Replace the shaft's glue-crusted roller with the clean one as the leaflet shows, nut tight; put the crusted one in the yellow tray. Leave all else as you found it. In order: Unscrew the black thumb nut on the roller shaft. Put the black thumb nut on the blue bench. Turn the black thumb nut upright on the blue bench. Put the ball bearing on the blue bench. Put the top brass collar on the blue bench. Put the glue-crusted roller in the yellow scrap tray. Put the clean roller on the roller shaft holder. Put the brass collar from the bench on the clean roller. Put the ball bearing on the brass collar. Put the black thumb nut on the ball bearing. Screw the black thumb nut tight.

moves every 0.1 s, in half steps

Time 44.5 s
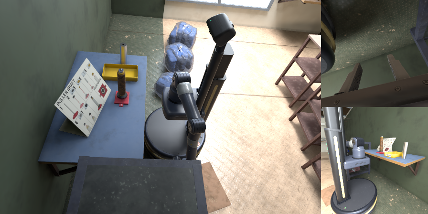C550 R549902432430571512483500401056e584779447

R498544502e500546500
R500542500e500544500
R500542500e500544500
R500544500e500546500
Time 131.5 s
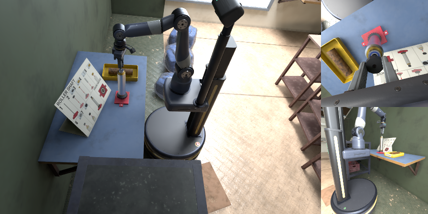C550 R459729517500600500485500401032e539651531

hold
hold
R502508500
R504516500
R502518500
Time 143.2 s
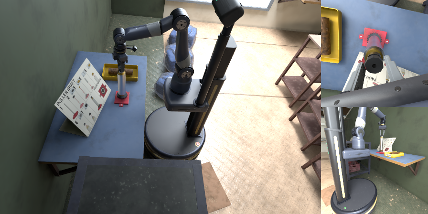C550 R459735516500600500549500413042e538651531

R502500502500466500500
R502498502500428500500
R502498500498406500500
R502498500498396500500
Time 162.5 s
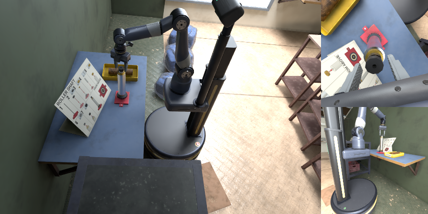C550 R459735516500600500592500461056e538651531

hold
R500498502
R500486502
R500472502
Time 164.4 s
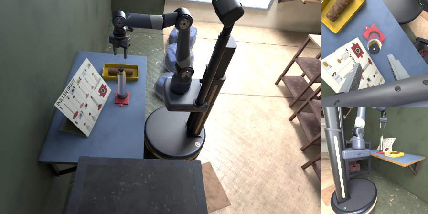C550 R459710516500600500592500461056e542651531

done
